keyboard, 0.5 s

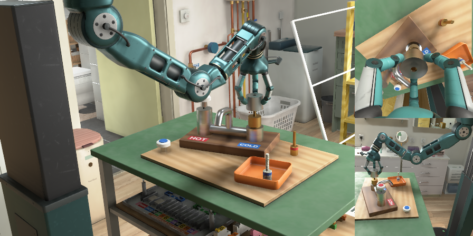R 232 440 1444, 0 100 0, -22 0 -98, 51, tips 0 -34 152, 29 17 152, -29 17 152. Base. Camera 631, -2 32 95, 100 6 0

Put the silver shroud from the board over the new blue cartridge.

> f29 x15
